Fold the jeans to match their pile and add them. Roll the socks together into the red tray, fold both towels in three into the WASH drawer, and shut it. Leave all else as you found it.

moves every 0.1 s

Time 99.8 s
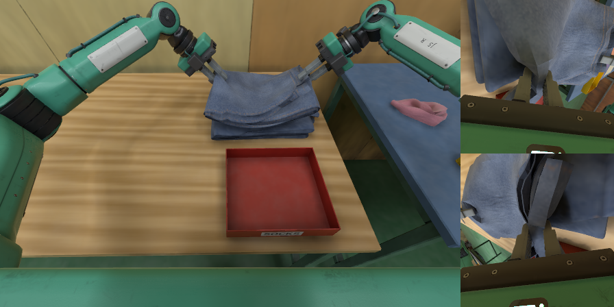C552 R556592395433574499574567501018e632559309 L496592394567574500574433501017e397569324 E500552

R509518514500500498500 L506518514500499501500e517503507
R505525504500500496500 L500526505500499503500
R502529499501500496500e496505504 L496529499501500504500
R502528498501500496500e497506502 L495530497501500505500
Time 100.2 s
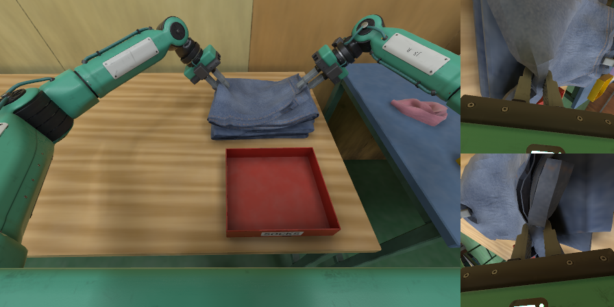C552 R558603398437577499577563501018e630561311 L497602397563577501577437501017e401571326 E500552

R503527498500500495500 L494528498500500505500
R504525498500500495500 L494526498500500505500
R503520499500500496500 L495521498500500504500
R502515499500500497500 L497515498500500503500
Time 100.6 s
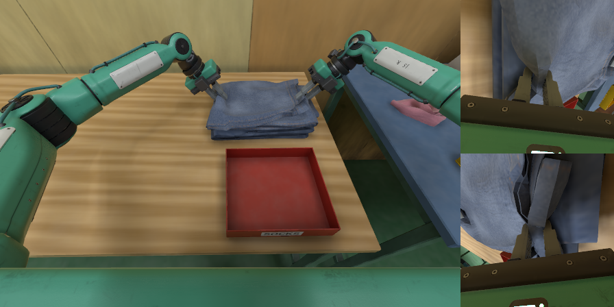C552 R560613398442581499581558501018e629564312 L495613397558581501581442501017e401574325 E500552

R500508498500500498500 L498508498
hold
hold
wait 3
R499499499500500500527 L500500498500500500528
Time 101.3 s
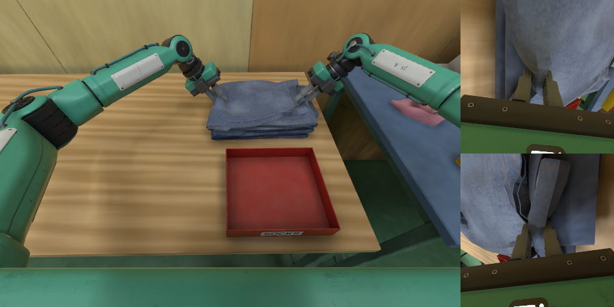C552 R560614398443582500582557501018e629565312 L495614397558582501582442501017e402575325 E500552

R500497499 L498499499
R502495499 L496496499
R504493499 L495492499
R504492498 L495492498
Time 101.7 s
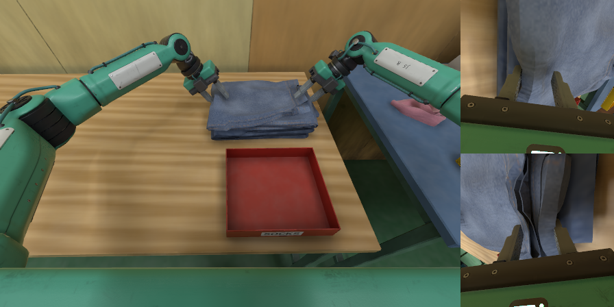C552 R561613398443582499582557501045e630564311 L493613397558582501582442501045e401574325 E500552

L497495499
R500497499 L498497499
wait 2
L500499499
hold
L500499499
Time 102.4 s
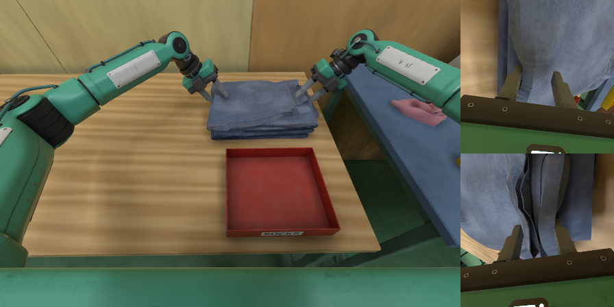C552 R562612398443582499582557501045e630564311 L493612397558582501582442501045e400574325 E500552

L500499499
R499498498
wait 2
R499499499
R500499499
R507498499 L492498499
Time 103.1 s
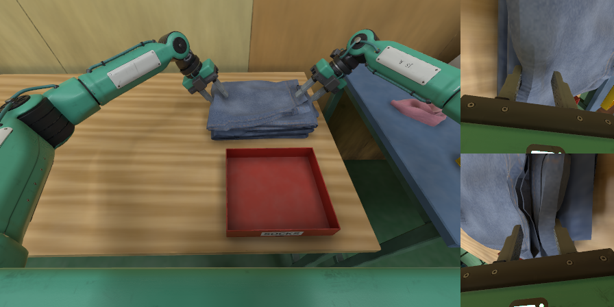C552 R562612397443582499582557501045e630564311 L493612397558582501582442501045e400574325 E500552

R517495499 L482496498
R526491499 L473491498
R529486498500500499500 L468487498500500501500e484493494
R528479494500500496500 L470480495500500504500e485483496
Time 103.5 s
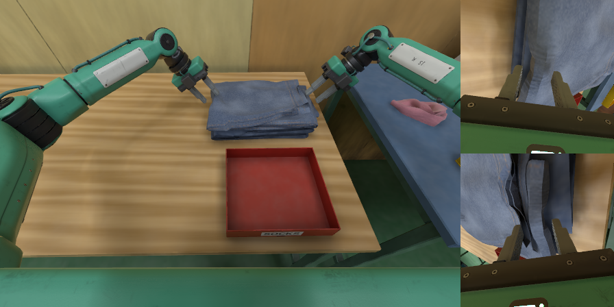C552 R572609397443582499582557501045e633563309 L483609396557582501582443501045e394572322 E500552

R522473490500500493500 L475474490500500507500
R517470484500500491500 L480470484500500508500
R512470480500500491500e509479491 L484469480499500509500e494489498
R508473478500500491500 L484472478499500509500e491481496
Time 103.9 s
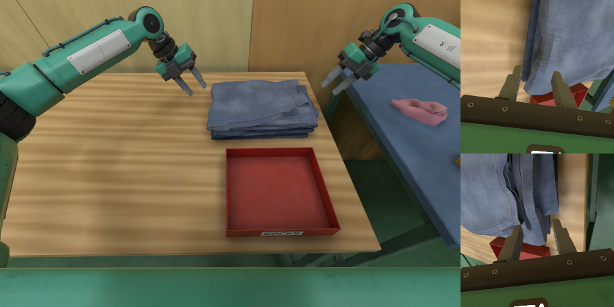C552 R580598392453588500588547501045e638555304 L474597391548588501588452501045e388565320 E500552

R505475476499501491500 L483476476500501509500e488477494
R503479473499503491500 L480479473500500509500e485478492
R501482471499504491500 L480483470499500509500e486485492
R501485470498504491500 L480484469499500509500e486486490
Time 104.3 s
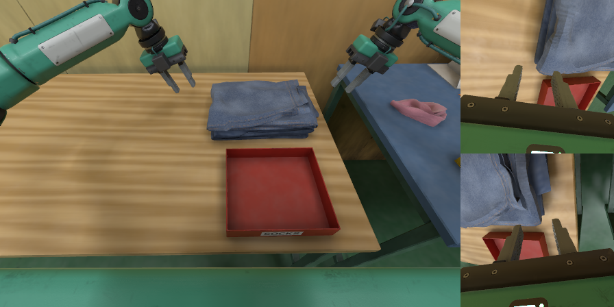C552 R582589382465593501593535497045e643549298 L467589380536593501593464502045e381556316 E500552

R500484469498504491500 L481484469500501509500
R498488467498504491500 L481488468500501509500
R498487467499504491500 L482488467500500509500
R497490466499504492500 L482491466499500508500
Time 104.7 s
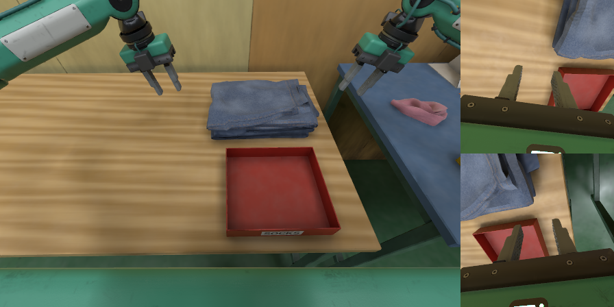C552 R582584370476597501597524492045e647545292 L460584369525597501597475501045e374550311 E500552

R496492466499504492500e507492488 L483492465499500508500
R494494467499503493500 L484494467499500507500
R494496470499503494500 L486496471500500506500
R495498476498502495500 L489498476500500505500
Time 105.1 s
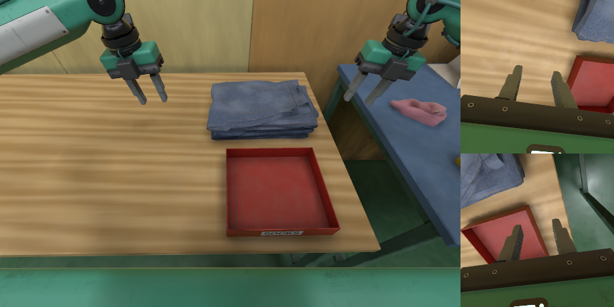C552 R580582357487599501598513486045e650543287 L453582355514599500599486502045e369548305 E500552

R495499482499502496500 L492499481499500504500
R497499489499501498500 L495499489
L498500496500500501500
L500499499
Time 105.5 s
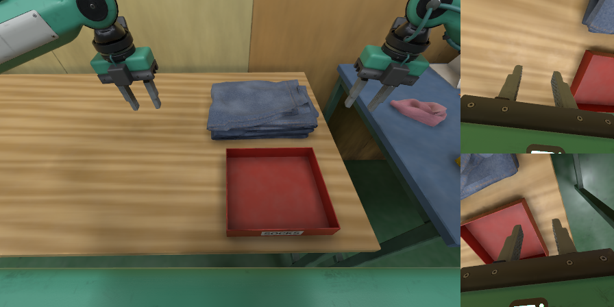C552 R579581350491600500598508484045e650543287 L450582349509600500600491502045e367548303 E500552

hold
hold
B500502500
B500505500
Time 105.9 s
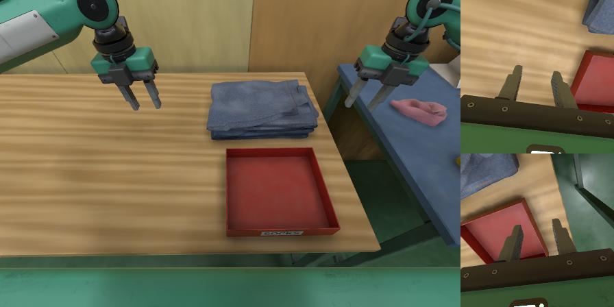C552 R579581350491600500598509484045e650543287 L451581349509600500600491502045e367548303 E500552

B500508500
B499512500
B499516500
B499519499
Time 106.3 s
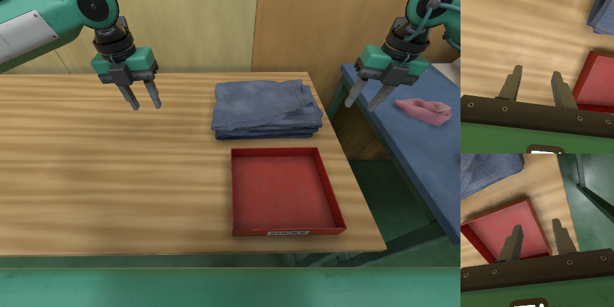C552 R579582350491600500598509484045e650543286 L450581349509600500600491502045e366548303 E500552

B499522499
B499527499
B499530500
B499533500
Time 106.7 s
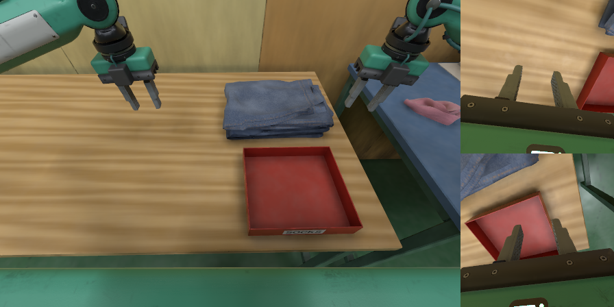C552 R579581350491600500598509484045e650543287 L451581349509600500600491502045e367548303 E500552

B498537499
B498540499
B498544499
B498546499
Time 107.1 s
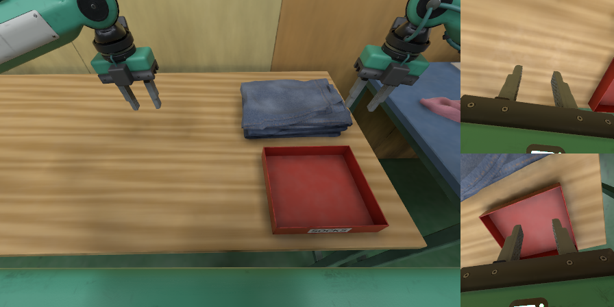C552 R579582350491600500598509484045e650543287 L450581349509600500600491502045e366548303 E500552

B498548499
B498552500
B497555499
B497558499
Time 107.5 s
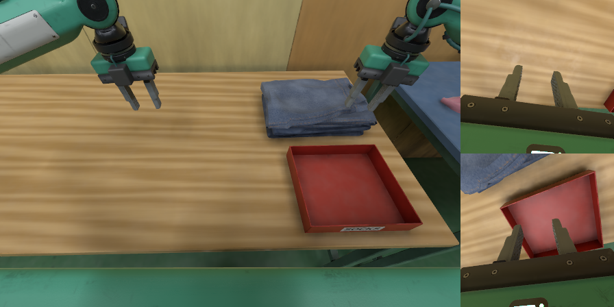C552 R579582350491600500598509484045e650543286 L450581349509600500600491502045e366548303 E500552

B497560499
B498562499
B497564499
B497566499
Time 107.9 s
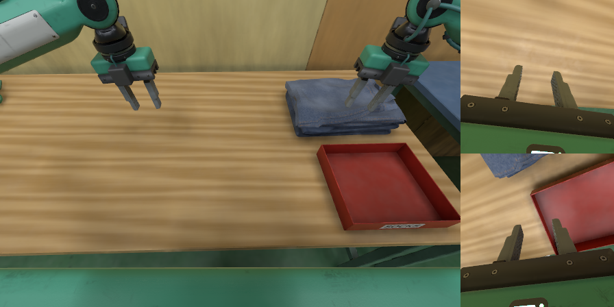C552 R579581350491600500598509484045e650543287 L451581349509600500600491502045e367548303 E500552

B497568499
B497571498
B497572499
B497574499
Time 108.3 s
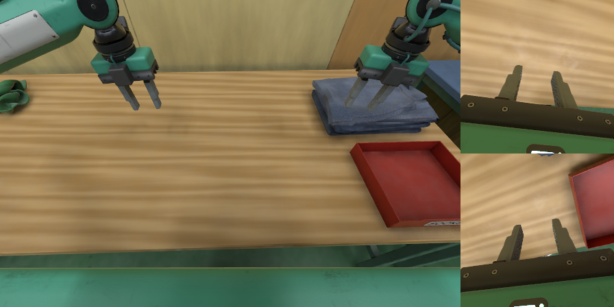C552 R579581350491600500598509484045e650543287 L451581349509600500600491502045e367548303 E500552

B497575499
B497575498
B497578498
B496578498
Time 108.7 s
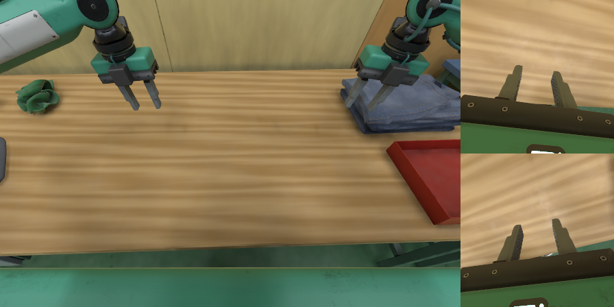C552 R579582350491600500598509484045e650543287 L450581349509600500600491502045e366548303 E500552

B496577499
B496579499
B497580499
B497580499
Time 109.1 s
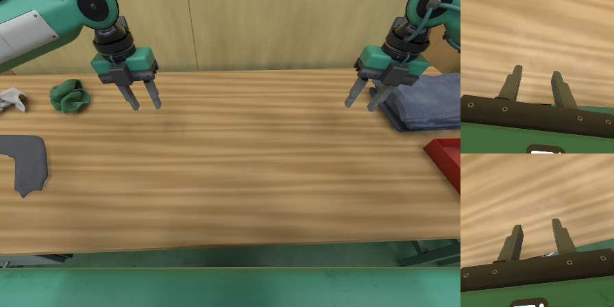C552 R579582350491600500598509484045e645543286 L450581349509600500600491502045e362548303 E500552

B497578499
B496578498
B496579498
B497577499
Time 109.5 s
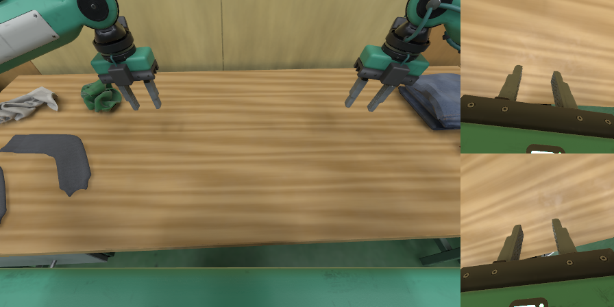C552 R579581350491600500598509484045e646543286 L451581349509600500600491502045e363548303 E500552

B497578499
B497577498
B497575498
B497574499
